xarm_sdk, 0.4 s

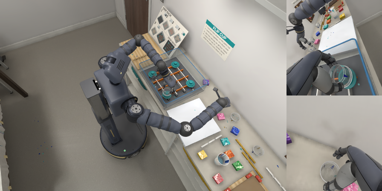R 718 -394 71, 4 26 -97, 99 -16 -1, 82, tips 15 -2 125, 24 95 126, 7 95 126, -10 40 66, -21 39 60. L 420 -116 115, 0 -1 -100, -30 95 -1, 48, tips 16 -11 124, 24 -74 125, 6 -73 125, -10 -43 57, -22 -41 52. Base. Camera -105 -642 1274, 24 43 -87, 87 -50 0
right.set_servo_cartesian([718.0, -393.8, 70.7, -179.7, -15.1, 80.5])
right.set_gripper_position(725)
right.move_thumb(14.7, -1.6, 124.7)
right.move_index(23.6, 95.2, 125.6)
right.move_middle(6.6, 95.1, 125.7)
right.move_ring(-9.8, 40.2, 65.8)
right.move_little(-21.0, 38.7, 59.8)
left.set_servo_cartesian([419.9, -115.9, 115.3, -179.7, 0.0, -162.3])
left.set_gripper_position(424)
left.move_thumb(16.3, -10.8, 124.1)
left.move_index(23.6, -74.3, 125.3)
left.move_middle(6.5, -73.0, 125.0)
left.move_ring(-9.8, -42.5, 57.2)
left.move_little(-21.6, -41.4, 52.2)
base.move(0.0, 0.0, 0.0)

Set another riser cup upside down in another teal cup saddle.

right.set_servo_cartesian([717.7, -394.1, 67.9, -179.7, -15.1, 80.4])
right.move_thumb(14.8, -1.6, 124.7)
right.move_index(23.6, 95.4, 125.5)
right.move_middle(6.6, 95.3, 125.7)
right.move_ring(-9.9, 40.2, 65.5)
right.move_little(-20.7, 38.7, 59.8)
left.set_servo_cartesian([420.1, -116.1, 109.9, -179.6, 0.0, -162.2])
left.set_gripper_position(294)
left.move_thumb(15.3, -18.8, 124.2)
left.move_index(23.6, -69.7, 125.1)
left.move_middle(6.4, -69.5, 124.0)
left.move_ring(-9.9, -42.3, 57.4)
left.move_little(-21.1, -41.0, 52.5)
